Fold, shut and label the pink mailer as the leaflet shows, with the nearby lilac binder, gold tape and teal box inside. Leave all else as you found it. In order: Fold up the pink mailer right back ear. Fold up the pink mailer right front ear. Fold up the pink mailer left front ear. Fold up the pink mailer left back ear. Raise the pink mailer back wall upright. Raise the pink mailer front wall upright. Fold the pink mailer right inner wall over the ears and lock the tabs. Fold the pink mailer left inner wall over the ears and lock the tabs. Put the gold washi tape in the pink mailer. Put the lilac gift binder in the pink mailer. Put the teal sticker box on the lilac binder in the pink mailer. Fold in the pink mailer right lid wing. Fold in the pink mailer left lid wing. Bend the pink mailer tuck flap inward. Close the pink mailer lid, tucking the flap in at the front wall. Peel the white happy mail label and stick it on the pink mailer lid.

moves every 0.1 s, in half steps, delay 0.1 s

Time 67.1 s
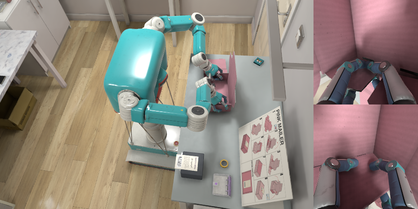C557 R557827447555581479552447433039t500473621i518500620m500525622r478500620e513756393 L559832504563577490435545439001t500506622i507500623m500492622r492500622e525784582

hold
hold
R500504492
hold
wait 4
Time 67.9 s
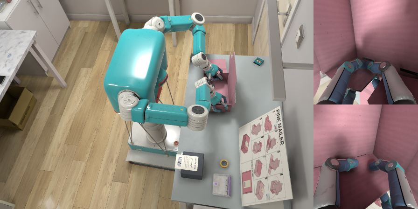C557 R557828447555580477552446434038t500473621i517500619m500524622r479500620e513756394 L559832504563577490435545439001t500506622i507500623m500492622r492500622e525784582

hold
Rt500506499i496500498m500489495r506500498
hold
Ri495500498m500488495
Rr506500498
hold
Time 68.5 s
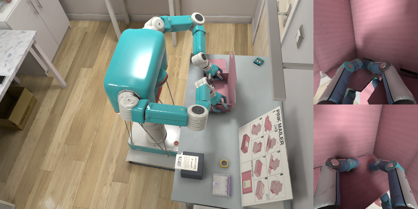C557 R557828447555580477552446434037t500473621i517500619m500524622r480500620e513756394 L559832504563577490435545439001t500506622i507500623m500492622r492500622e525784582

hold
R501502493
hold
Li460500453
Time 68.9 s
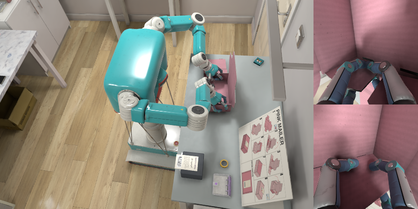C557 R557828447555580477552446434037t500474621i517500619m500524622r480500620e513756394 L559832504563577490435545439001t500506622i507500623m500492622r492500622e525784582

R501502493
hold
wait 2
R501500493
hold
